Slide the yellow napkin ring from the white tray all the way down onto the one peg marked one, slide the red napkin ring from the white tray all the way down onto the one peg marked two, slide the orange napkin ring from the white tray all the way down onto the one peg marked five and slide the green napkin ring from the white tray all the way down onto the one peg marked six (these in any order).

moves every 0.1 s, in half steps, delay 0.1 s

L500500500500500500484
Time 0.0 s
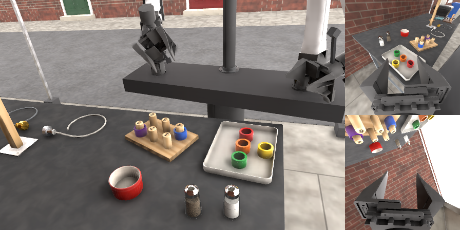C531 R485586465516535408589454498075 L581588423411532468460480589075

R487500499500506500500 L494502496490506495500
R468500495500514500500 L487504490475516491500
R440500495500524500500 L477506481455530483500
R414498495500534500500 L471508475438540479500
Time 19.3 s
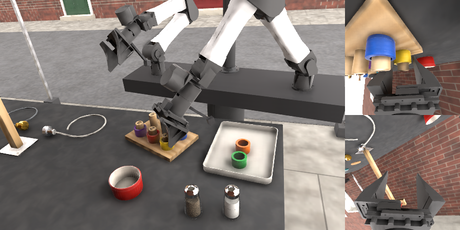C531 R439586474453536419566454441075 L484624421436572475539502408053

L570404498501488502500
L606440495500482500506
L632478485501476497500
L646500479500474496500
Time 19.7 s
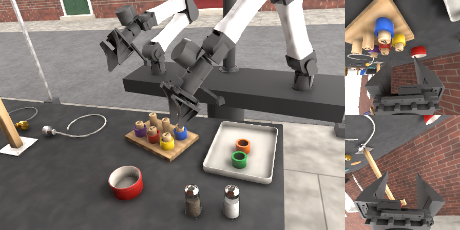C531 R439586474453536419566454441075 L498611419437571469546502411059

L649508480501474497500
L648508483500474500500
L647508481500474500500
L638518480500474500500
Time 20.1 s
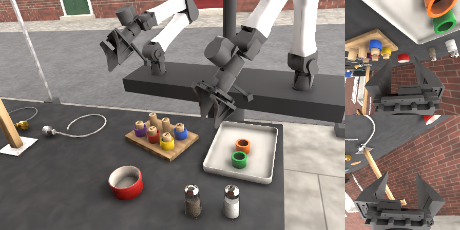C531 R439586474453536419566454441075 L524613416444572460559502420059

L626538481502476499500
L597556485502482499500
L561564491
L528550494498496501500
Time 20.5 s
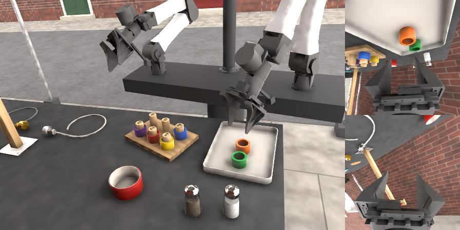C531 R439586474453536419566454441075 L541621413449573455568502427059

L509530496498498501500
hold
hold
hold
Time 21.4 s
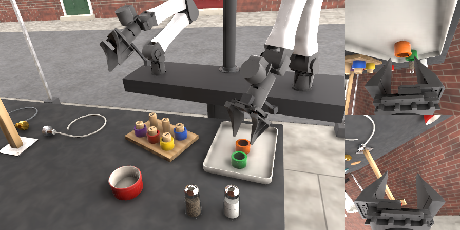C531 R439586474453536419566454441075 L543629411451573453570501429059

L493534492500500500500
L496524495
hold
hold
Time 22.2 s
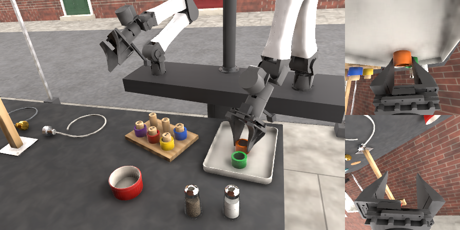C531 R439586474453536419566454441075 L541634409451573453570501429044

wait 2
L499482498
L499458498
L497420497
L492392497
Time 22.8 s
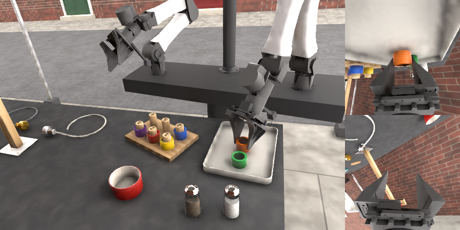C531 R439586474453536419566454441075 L542629410452574454570501429044

L480378504499506503500
L465386516499514503500
L435420536500528500500
L406454552500538500500
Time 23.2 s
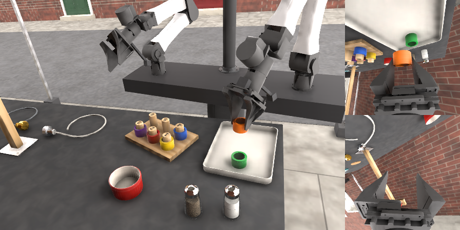C531 R439586474453536419566454441075 L536610412448574457565501424044

L387478562500546500500
L379492565501548502500
L376500568501550502500
L376504568500550500500
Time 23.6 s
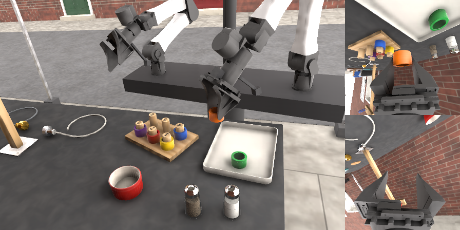C531 R439586474453536419566454441075 L517608422438573473542502409044

L376504568500550500500
L380504566500550500500
L383502568501550502500
L388506565500550500500
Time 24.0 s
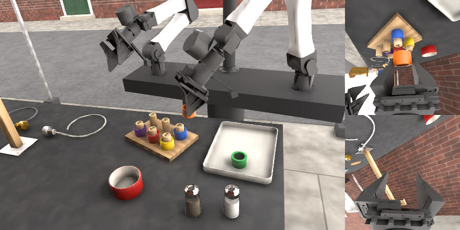C531 R439586474453536419566454441075 L496608433432573492514502401044

L403520559500542500500
L425534551500532500500
L456540535502520499500
L478534520
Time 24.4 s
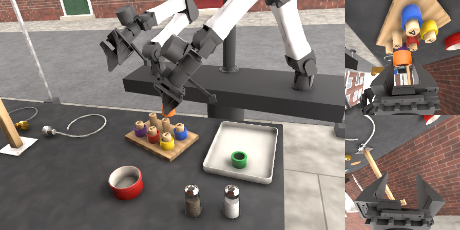C531 R439586474453536419566454441075 L483613442432573506494502400044

L490520506
hold
hold
hold
L492506507499504503500
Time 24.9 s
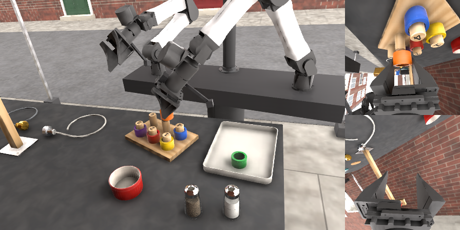C531 R439586474453536419566454441075 L482615442433574507493503400044

L490514513498506505500
L491522510
L496526506
L498530505
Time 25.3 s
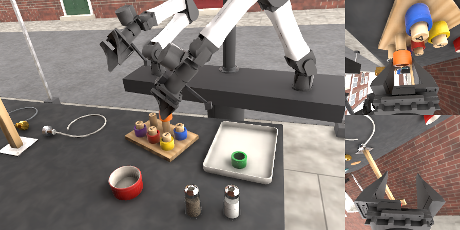C531 R439586474453536419566454441075 L481618443431572507491502400044

L497528508
L500522504
hold
hold
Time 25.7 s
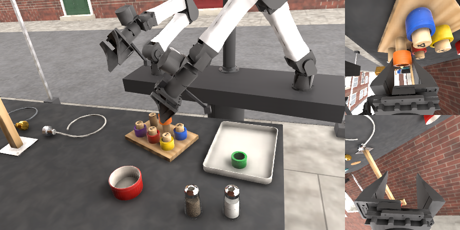C531 R439586474453536419566454441075 L480621444431572508491502400044

L501508504
L501510504
L501520504
L502528506
L500538504
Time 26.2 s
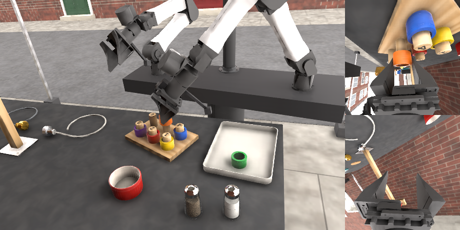C531 R439586474453536419566454441075 L481622444431572508491502400044

L500544504
L501546504
L504542505
L502530506
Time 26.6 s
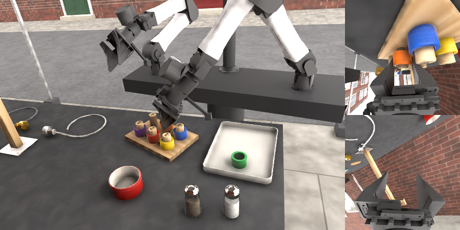C531 R439586474453536419566454441075 L481629444431572508491502400044

hold
hold
hold
L507516506500502496510
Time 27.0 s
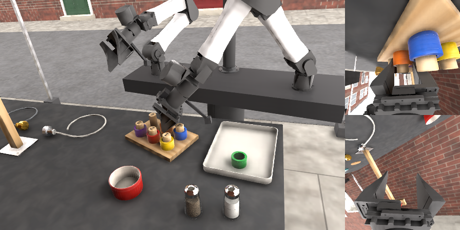C531 R439586474453536419566454441075 L480630444430571508490501400044

L507516506500502496509
hold
hold
L506498504
L510478503
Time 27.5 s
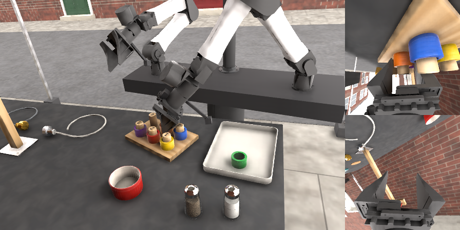C531 R439586474453536419566454441075 L481631444431572508490501400053

L515446505
L517406504
L529390491501494502500
L550398468501482502500
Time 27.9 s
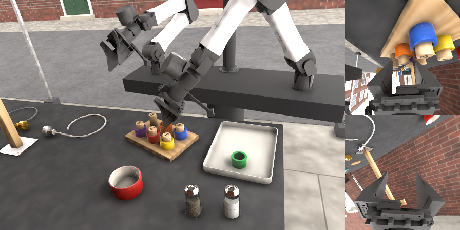C531 R439586474453536419566454441075 L484619444432573508491502400053

L571428444501470502500
L586468428500460500500
L592498423499454498506
L593508420500452500500
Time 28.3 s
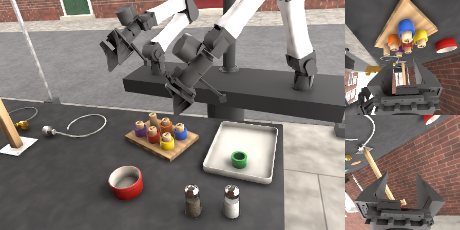C531 R439586474453536419566454441075 L496611432431572493512501401055

L593506420501452502500
L593502419499452503500
L592504417499452503500
L591506415499452503500
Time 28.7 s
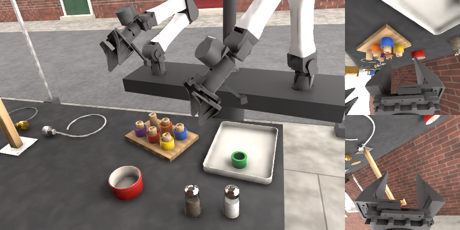C531 R439586474453536419566454441075 L512612419435572473539501408059

L591506415499452503500
L593504419499452503500
L589514424499454503500
L583534431501458502500
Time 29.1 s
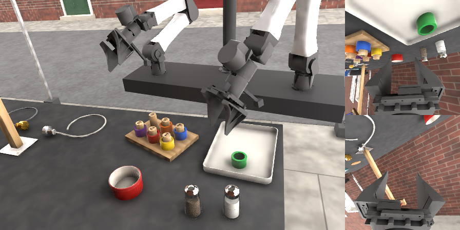C531 R439586474453536419566454441075 L528614404445571456563501423059

L565548447501468502500
L540558465500480500500
L519552484500490500500
L509536496
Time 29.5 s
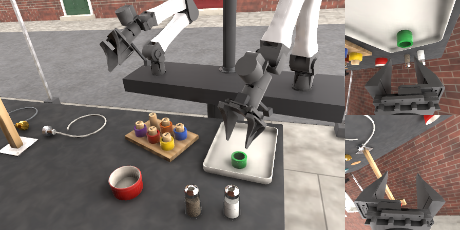C531 R439586474453536419566454441075 L536622397451570449574502432059

hold
hold
hold
L505518491499496498500
L505530485
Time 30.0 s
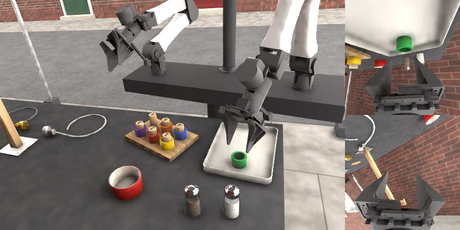C531 R439586474453536419566454441075 L536624397451570448574502433059

L503542486
L501544487
L496540489498498501500
L495536493
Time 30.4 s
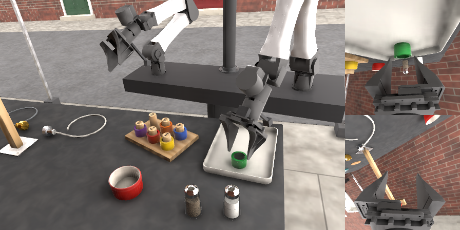C531 R439586474453536419566454441075 L536630395452571448575501434059

L498524494
hold
hold
L500504500500500500475
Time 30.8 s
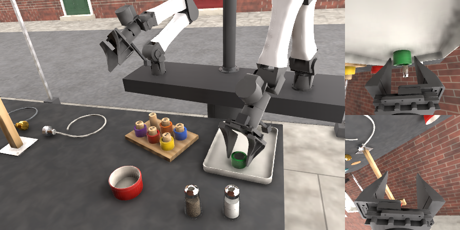C531 R439586474453536419566454441075 L535634394452570447575501434059

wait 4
L502504499
hold
hold
L502484499
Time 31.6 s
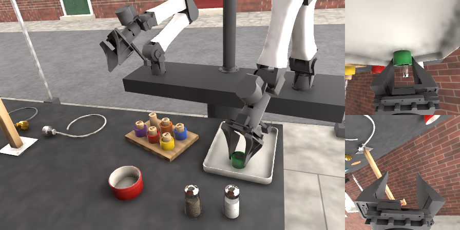C531 R439586474453536419566454441075 L535634394452570447575501434044

L504462499
L501426497
L496398495
L487380499499502503500
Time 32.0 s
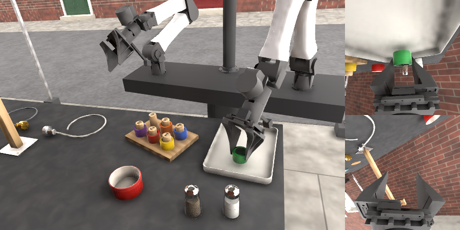C531 R439586474453536419566454441075 L536625395453571448575501434044

L480382508499506503500
L456408535500518500500
L428438563500530500500
L407468581500540500500
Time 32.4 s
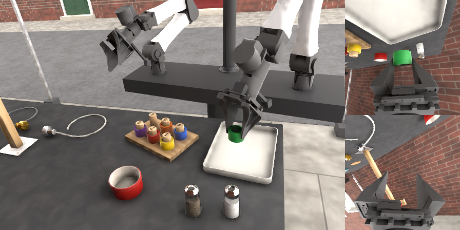C531 R439586474453536419566454441075 L529609399448571452569501428044

L399484587499542503500
L394494587499544503500
L394502587501544502500
L395504588500544500500
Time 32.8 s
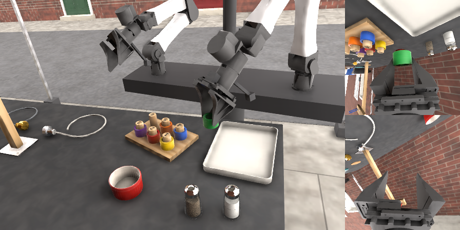C531 R439586474453536419566454441075 L512607414437570466549502413044

L396504592500546500500
L395504595500546500500
L395504595501546502500
L393502594501546502500
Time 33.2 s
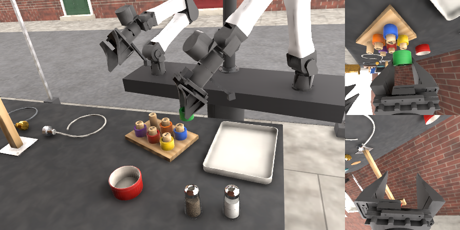C531 R439586474453536419566454441075 L494608430430570484524502403044

L393500595500546500500
L396500597500546500500
L402506594500544500500
L420522581500536500500
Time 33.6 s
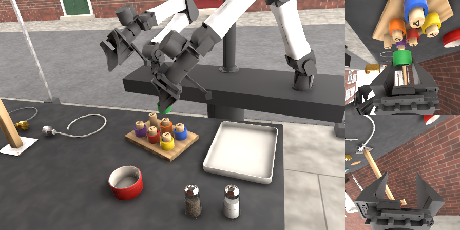C531 R439586474453536419566454441075 L477608445428569503498502400044

L442536561502526499500
L469540540
L485534521
hold
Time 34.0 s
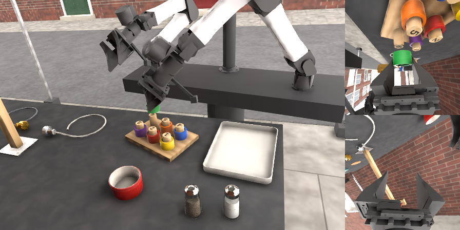C531 R439586474453536419566454441075 L470614453430570511487503401044

L491504506499502503500
hold
hold
L495506509499504503500
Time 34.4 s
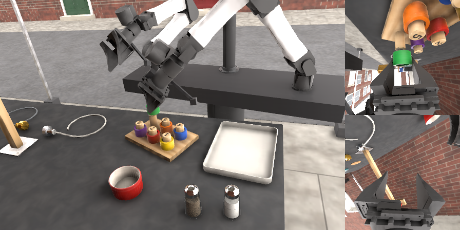C531 R439586474453536419566454441075 L469614453429570511487503401044

L494512513
L494520513499504503500
L497528508499504503500
L497532503
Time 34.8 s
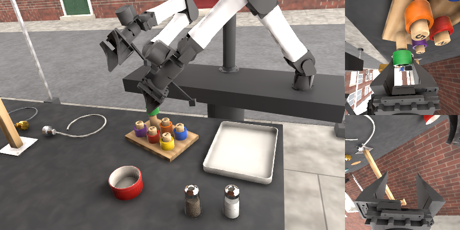C531 R439586474453536419566454441075 L468616455428569512485502401044

L497532503
hold
hold
hold
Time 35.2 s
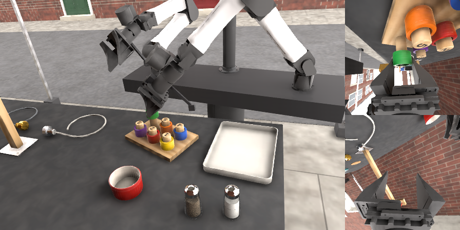C531 R439586474453536419566454441075 L468619455428568512485502401044

hold
L504522505
L504536505
L504548505
L501550504
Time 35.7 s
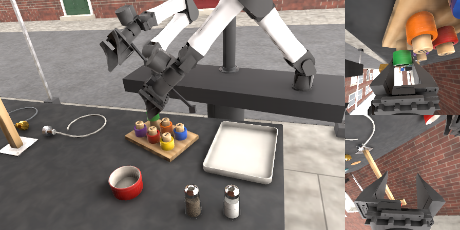C531 R439586474453536419566454441075 L468624455428568512485502401044

L503548503
L505544502
L505532507
hold
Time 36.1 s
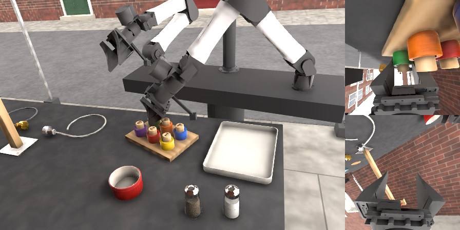C531 R439586474453536419566454441075 L468629455427568512485501401044

hold
hold
L508518503500502496510
L508518503500502496509
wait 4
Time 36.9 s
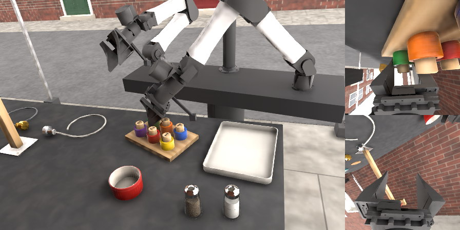C531 R439586474453536419566454441075 L468629455427567512485501401053

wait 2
L510506503
L514486503
L519452505
L522408502
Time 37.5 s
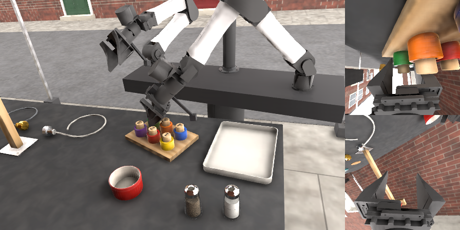C531 R439586474453536419566454441075 L469629455428569512485502401053

L533380498
L554378490
L582400479
L605428472
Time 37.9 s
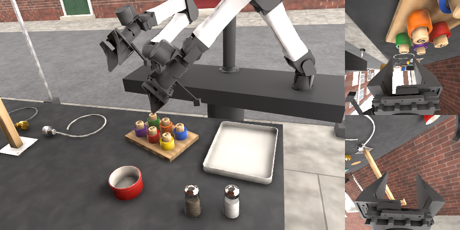C531 R439586474453536419566454441075 L476610454428568513484502401053

L622450467501500497522
L629460467
L619466470
L598472477
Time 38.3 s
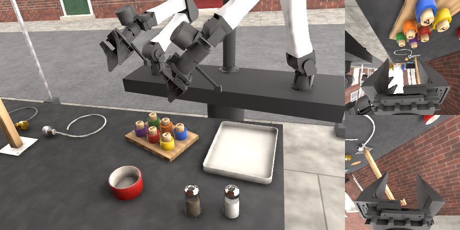C531 R439586474453536419566454441075 L495601448428569513484502401075

L570480486500500500500
L540490493
hold
hold
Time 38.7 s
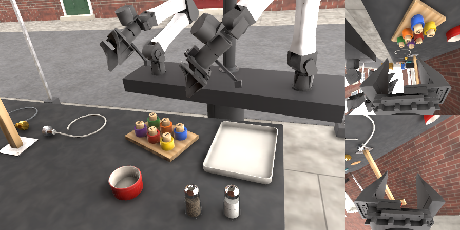C531 R439586474453536419566454441075 L506597445428568512485502401075

hold
hold
hold
hold
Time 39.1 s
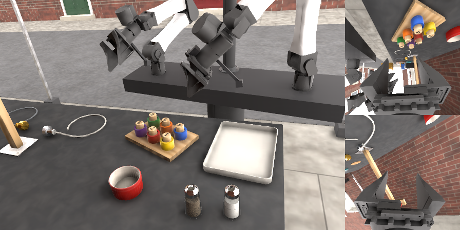C531 R439586474453536419566454441075 L506597445428568512485502401075

hold
hold
hold
hold
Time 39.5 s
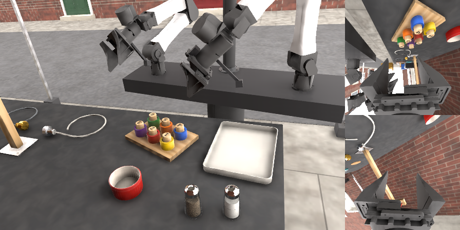C531 R439586474453536419566454441075 L506597445428568512485502401075

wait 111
L504500500
hold
hold
hold
hold
hold
hold
hold
hold
hold
hold
hold
hold
hold
hold
hold
hold
hold
hold
hold
hold
hold
hold
hold
hold
hold
hold
hold
hold
hold
hold
hold
done
